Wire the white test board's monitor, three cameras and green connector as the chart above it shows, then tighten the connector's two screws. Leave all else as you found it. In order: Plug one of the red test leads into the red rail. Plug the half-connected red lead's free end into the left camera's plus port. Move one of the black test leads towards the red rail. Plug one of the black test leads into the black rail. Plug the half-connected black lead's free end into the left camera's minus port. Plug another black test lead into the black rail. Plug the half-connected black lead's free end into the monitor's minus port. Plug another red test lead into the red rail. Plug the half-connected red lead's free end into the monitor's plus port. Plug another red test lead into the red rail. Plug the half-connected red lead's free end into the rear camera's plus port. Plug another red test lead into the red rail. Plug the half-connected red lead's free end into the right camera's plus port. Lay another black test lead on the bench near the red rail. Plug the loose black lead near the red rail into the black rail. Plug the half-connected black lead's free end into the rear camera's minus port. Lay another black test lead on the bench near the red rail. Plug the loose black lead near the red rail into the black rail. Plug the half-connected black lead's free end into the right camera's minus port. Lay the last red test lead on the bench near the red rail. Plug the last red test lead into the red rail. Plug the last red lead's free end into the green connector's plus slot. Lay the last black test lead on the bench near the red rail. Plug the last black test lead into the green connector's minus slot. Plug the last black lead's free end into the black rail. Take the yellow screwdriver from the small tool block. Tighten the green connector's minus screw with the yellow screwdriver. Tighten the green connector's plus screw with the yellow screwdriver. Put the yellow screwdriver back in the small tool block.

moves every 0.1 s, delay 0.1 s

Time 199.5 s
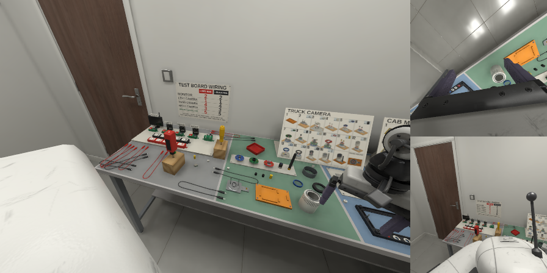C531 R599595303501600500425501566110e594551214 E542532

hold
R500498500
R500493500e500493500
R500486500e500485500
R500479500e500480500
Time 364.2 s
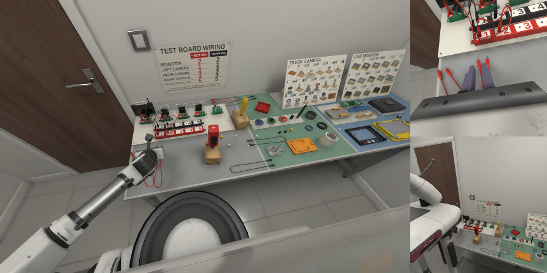C552 R437652350481567572597500525015e412590228 E489552

R496517513
R498515507
R499510502e502510501
R500507500e502508499
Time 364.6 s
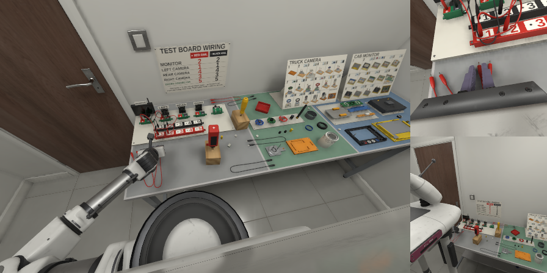C552 R435660355481567572597500526015e412595233 E489552

R500505500e501505499
R500504500e501503500
Re501502500
hold
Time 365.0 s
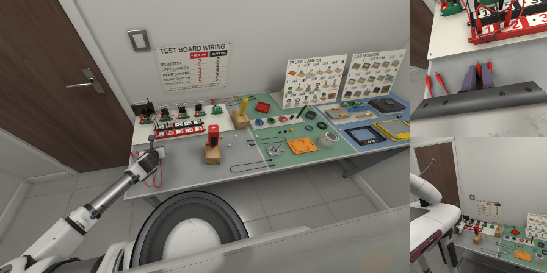C552 R435662356481567572597500526015e413598233 E489552

hold
R500501500499500500485
R500500500
hold
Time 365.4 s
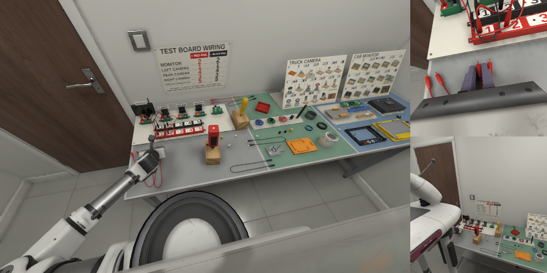C552 R435662356481567572597500526015e413598233 E489552

hold
hold
hold
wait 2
R500488501
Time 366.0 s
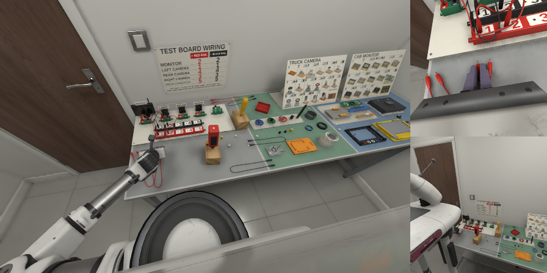C552 R435662356481567572597500526008e413598234 E489552

R499475501499498499500
R497462500494494498500
R496455501488490496500e491450526
R495450502484486494500
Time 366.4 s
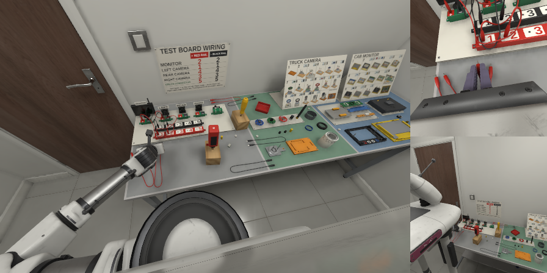C552 R434650356478572566595500532008e410583239 E489552

R495448502481482492500
R495446502480481490500
R496446502481481489500
R495446502482481488500
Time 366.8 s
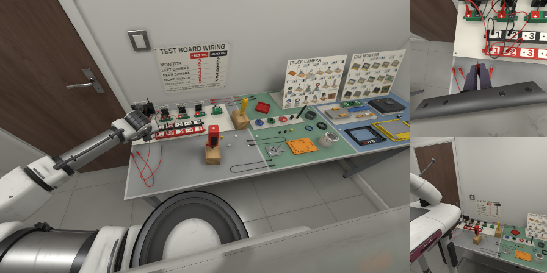C552 R433630356475587542585500552008e410564251 E489552

R495445502483481486500
R496445502484481485500
R496446502485481484500e511478526
R496446502487481483500e512479525
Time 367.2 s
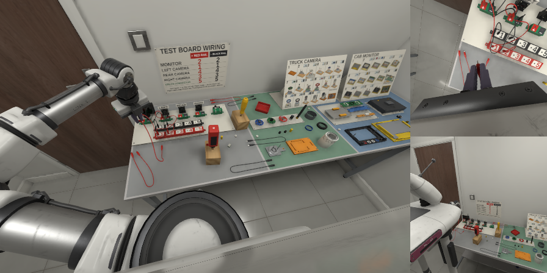C552 R432606357487598513568500574008e413552263 E489552

R496446502488481482500e511484523
R497448501489482482500e510489522
R498451500491483482500e510489519
R506459493493485485500e506491507
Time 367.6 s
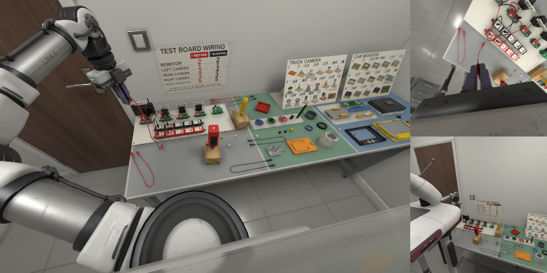C552 R431582357513599494545499590008e418544273 E489552

R515467484495487488500e501492492
R520479479498486493500e497492478
R522488478499485497500e497491470
R522494479500484499500e496495469
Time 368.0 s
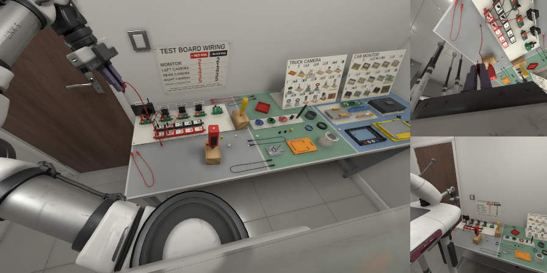C552 R436567352532594492524500597008e419540270 E489552

R522497479500483500500e493504471
R522500479500483500500
R522503479500483499500e494508471
R522505479500483499500e494511473
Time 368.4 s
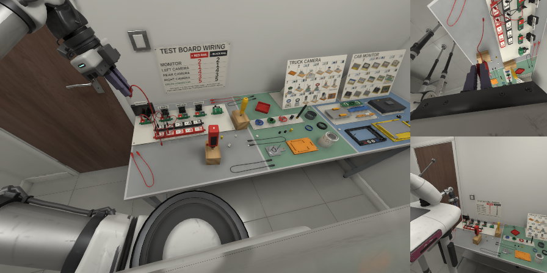C552 R446565342533594500499500600008e417539257 E489552

R522508479500484499500e496509472
R523515477500485499500e495515474
R523522479500486499500e494519476
R517532493501483497500e495517479
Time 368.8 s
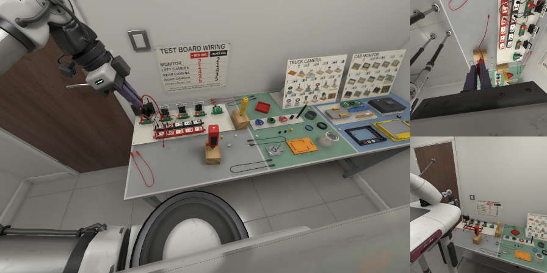C552 R456569333532594509475500597008e415544245 E489552

R511541508502479495500e496516484
R509545522504477493500e496516492
R510545531506476492500e497513500
R512540538507476492500
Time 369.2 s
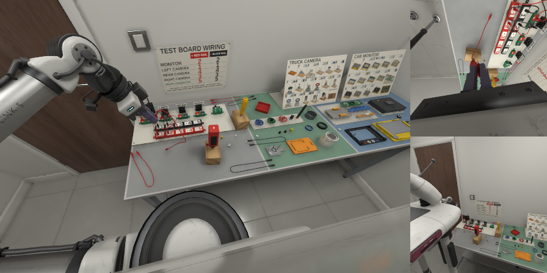C552 R462586335534592521447500585008e413551239 E489552

R513536543508476492500
R514534545509477493500e498502520
R514534545509478494500e500495526
R513536543508482496500e501496534
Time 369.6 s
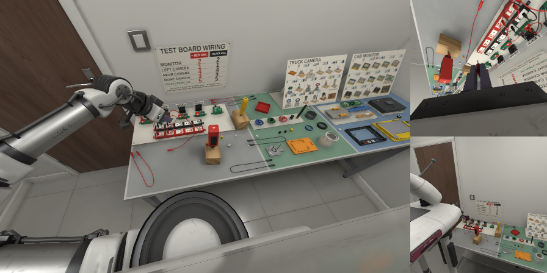C552 R468603353533584543420500560008e412555245 E489552

R512539540507486497500e501501538
R512541538505489498500e501510542
R511542536504491499500e502520544
R509543531504493499500e502529538
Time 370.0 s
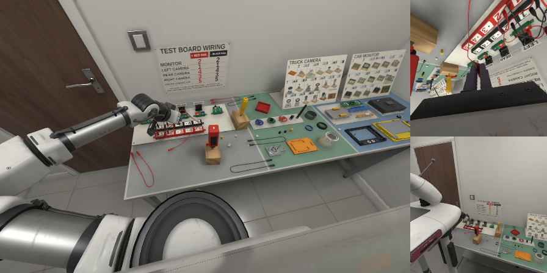C552 R473620370526578557409501541008e412556261 E489552

R507542524503495500500
R504539515502497500500
R501536509501498500500
R500530504
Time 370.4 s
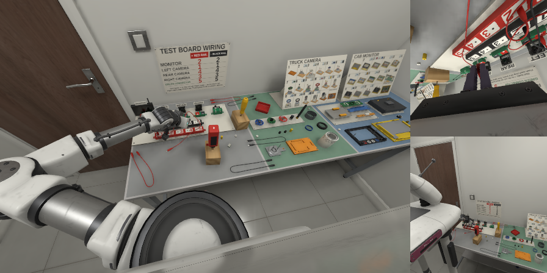C552 R476638381523575562406501533008e412570273 E489552

R500523501
R500513500500500501500e501507503
hold
hold
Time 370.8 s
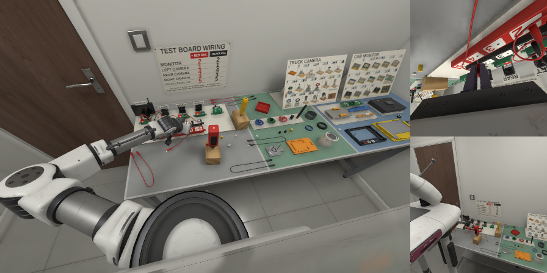C552 R476648382522575563405500532008e413578275 E489552

hold
hold
R500504501
R499507502
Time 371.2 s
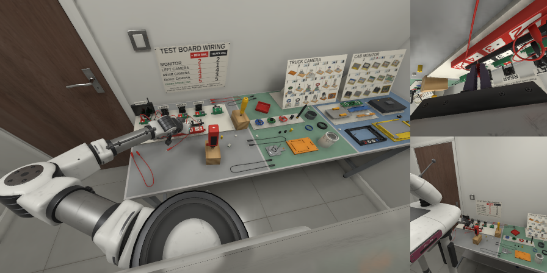C552 R476647382521575563405500532008e413578275 E489552

R499507501
R500505500
R501504500
R501504500
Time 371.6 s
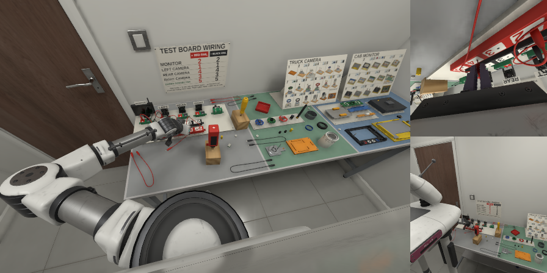C552 R476650383521575563405500532008e413580276 E489552

R500504500
hold
hold
hold
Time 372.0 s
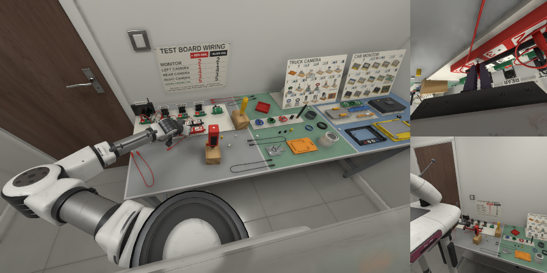C552 R476651383522574563405500532008e413581276 E489552

R500503500
R500505500
R500507500
R500507500
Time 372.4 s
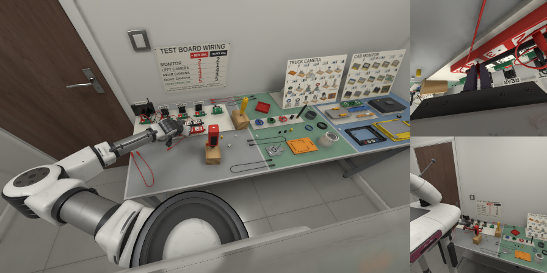C552 R476651383522574563405500532008e413582276 E489552

R500508500
R500509500
R500510500
R500511500
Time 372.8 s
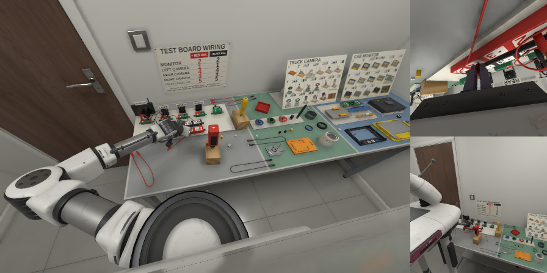C552 R476652383522574564405500532008e413583275 E489552

hold
hold
R500502500
R500498500
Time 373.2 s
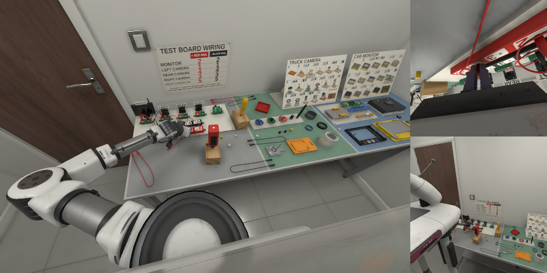C552 R476653383522574564405500532008e413584275 E489552

R500497500
hold
hold
R500498500501500500511
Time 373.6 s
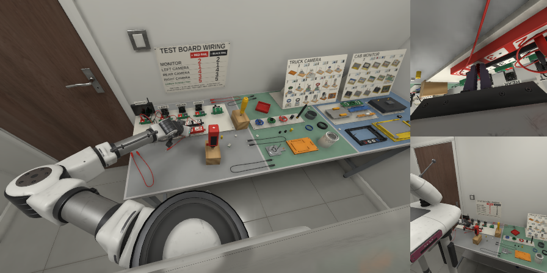C552 R476653382521575563405500532008e413582276 E489552

R500499500
hold
hold
hold
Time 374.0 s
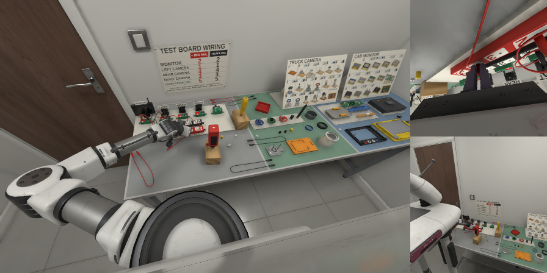C552 R476653383521575563405500532008e413583276 E489552

hold
hold
hold
hold
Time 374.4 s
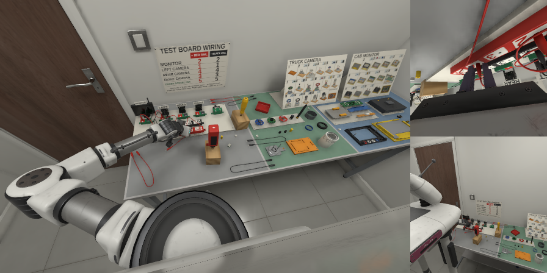C552 R476652383521575563405500532019e413583276 E489552

hold
R498491494e498489495
R495479488
R494466485
